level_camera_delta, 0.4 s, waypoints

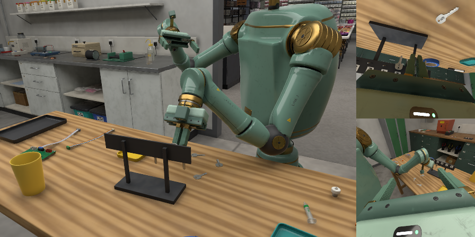R 9 109 1023, 26 27 -93, -93 -18 -32, 110. L -14 336 647, -28 76 -58, 90 1 -43, 6. Camera 436, -1 35 94, 100 4 0

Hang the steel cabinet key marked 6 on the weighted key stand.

R499500500 L494504492500500500494
